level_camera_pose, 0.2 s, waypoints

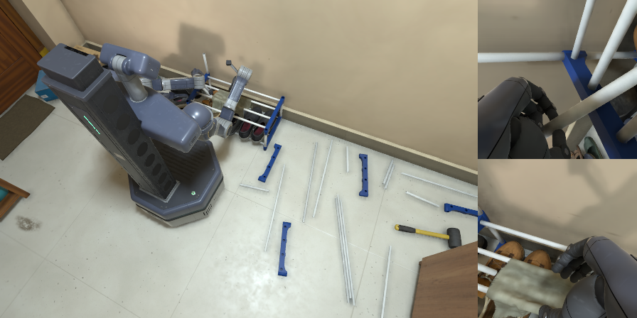R -102 1241 1167, -54 84 -1, 42 29 86, 46, tips 15 16 124, 21 77 125, 4 77 125, -12 78 122, -28 79 109. L -360 1313 1294, -63 71 31, -41 3 -91, 2, tips 18 -34 106, 19 -57 108, 6 -45 63, -10 -43 56, -22 -42 51. Base. Camera 1586, -5 88 48, 100 5 0
R475810542446584499542529586046t500500500i500500500m500500500r500500500l500500500 L410828573437571531459503409002t500500500i500500500m500500500r500500500l500500500 B500500500

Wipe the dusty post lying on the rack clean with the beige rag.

L413831572440575529459502409000t503482490i504519487l501501501
